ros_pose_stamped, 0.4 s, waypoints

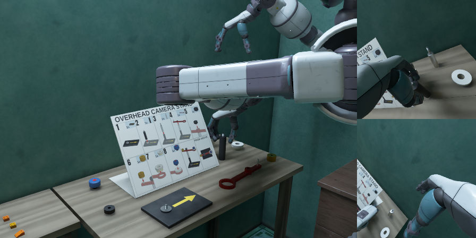R 592 -382 467, 0 0 -100, 100 0 0, 119, tips 21 -14 152, 34 130 154, 9 130 155. L 558 -237 101, 0 0 -100, -100 1 0, 45, tips 22 -25 153, 34 -90 154, 9 -91 154. Camera 33 1043 627, 48 -82 -31, -86 -51 1
right_pose: {position: {x: 0.5920, y: -0.3824, z: 0.4674}, orientation: {x: -0.707, y: -0.707, z: -0.001, w: 0.001}}
right_gripper: {position: 0.1190}
right_thumb: {thumb_x: 0.0213, thumb_y: -0.0136, thumb_z: 0.1519}
right_index: {index_x: 0.0338, index_y: 0.1297, index_z: 0.1536}
right_middle: {middle_x: 0.0089, middle_y: 0.1302, middle_z: 0.1545}
left_pose: {position: {x: 0.5579, y: -0.2373, z: 0.1013}, orientation: {x: -0.705, y: 0.709, z: -0.001, w: 0.000}}
left_gripper: {position: 0.0452}
left_thumb: {thumb_x: 0.0219, thumb_y: -0.0251, thumb_z: 0.1529}
left_index: {index_x: 0.0337, index_y: -0.0904, index_z: 0.1544}
left_middle: {middle_x: 0.0087, middle_y: -0.0911, middle_z: 0.1542}

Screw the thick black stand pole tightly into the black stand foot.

right_pose: {position: {x: 0.5919, y: -0.3819, z: 0.4684}, orientation: {x: -0.707, y: -0.707, z: 0.000, w: 0.000}}
right_thumb: {thumb_x: 0.0212, thumb_y: -0.0135, thumb_z: 0.1519}
right_index: {index_x: 0.0330, index_y: 0.1295, index_z: 0.1536}
right_middle: {middle_x: 0.0083, middle_y: 0.1302, middle_z: 0.1545}
left_pose: {position: {x: 0.5579, y: -0.2373, z: 0.1018}, orientation: {x: -0.707, y: 0.707, z: 0.000, w: 0.000}}
left_gripper: {position: 0.0347}
left_thumb: {thumb_x: 0.0213, thumb_y: -0.0290, thumb_z: 0.1529}
left_index: {index_x: 0.0337, index_y: -0.0838, index_z: 0.1544}
left_middle: {middle_x: 0.0087, middle_y: -0.0844, middle_z: 0.1542}
